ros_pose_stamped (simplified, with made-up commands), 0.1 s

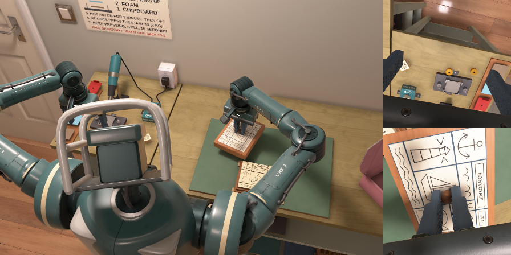R 534 -154 96, 0 -1 -100, 24 97 -1, 13. L 343 310 237, 0 0 -100, 0 100 0, 110. Base. Camera -354 -290 1183, 61 22 -77, 27 -96 -6
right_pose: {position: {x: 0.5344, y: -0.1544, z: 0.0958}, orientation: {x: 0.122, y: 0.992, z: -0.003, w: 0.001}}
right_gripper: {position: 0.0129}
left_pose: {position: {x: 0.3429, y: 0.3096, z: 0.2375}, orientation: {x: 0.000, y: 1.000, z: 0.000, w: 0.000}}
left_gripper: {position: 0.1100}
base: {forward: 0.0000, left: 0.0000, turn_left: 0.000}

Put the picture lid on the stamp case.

right_pose: {position: {x: 0.4900, y: -0.1867, z: 0.0973}, orientation: {x: 0.320, y: 0.948, z: -0.002, w: -0.001}}
right_gripper: {position: 0.0068}
left_pose: {position: {x: 0.3428, y: 0.3093, z: 0.2377}, orientation: {x: 0.000, y: 1.000, z: 0.000, w: 0.000}}
base: {forward: 0.0000, left: -0.0002, turn_left: 0.000}
